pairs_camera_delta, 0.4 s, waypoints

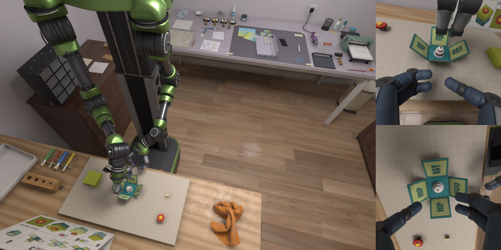R -330 305 1047, -1 59 81, 24 -78 58, 56, tips 0 -37 135, 12 36 136, -12 36 136. L -296 249 1144, -26 97 3, -96 -26 13, 20, tips 0 19 130, 12 -18 131, -12 -18 130. Base. Camera 1940, 0 -59 -81

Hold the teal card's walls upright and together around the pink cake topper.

R: position x=+0 y=+0 z=+0 grip=+1 thumb thumb_x=+0 thumb_y=+0 thumb_z=-1 index index_x=+0 index_y=+0 index_z=+0 middle middle_x=+0 middle_y=+0 middle_z=+0 | L: position x=-8 y=+11 z=+23 rotation rx=-23.4 ry=-2.4 rz=-1.3 grip=+1 thumb thumb_x=+0 thumb_y=+0 thumb_z=-1 index index_x=+0 index_y=+0 index_z=+0 middle middle_x=+0 middle_y=+0 middle_z=+0 | base forward=+0 left=+0 turn_left=+0.0
